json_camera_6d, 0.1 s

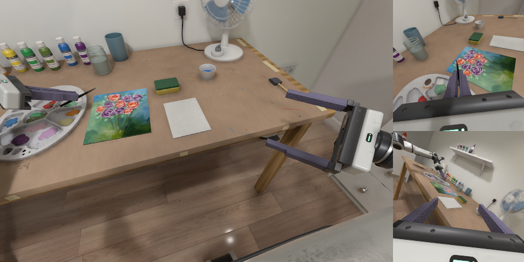R 202 -30 404, -85 -35 41, 47 -85 24, 128. L -406 -115 562, 51 -9 85, 78 47 -42, 6. Camera 1164, 0 -67 -74
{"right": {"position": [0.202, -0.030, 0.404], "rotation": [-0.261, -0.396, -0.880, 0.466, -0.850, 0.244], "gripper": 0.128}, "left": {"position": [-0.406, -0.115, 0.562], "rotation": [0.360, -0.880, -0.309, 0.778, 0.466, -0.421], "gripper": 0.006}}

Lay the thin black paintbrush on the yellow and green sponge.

{"right": {"position": [0.202, -0.030, 0.404], "rotation": [-0.261, -0.396, -0.880, 0.466, -0.850, 0.244], "gripper": 0.128}, "left": {"position": [-0.399, -0.118, 0.565], "rotation": [0.354, -0.884, -0.306, 0.786, 0.459, -0.414], "gripper": 0.000}}
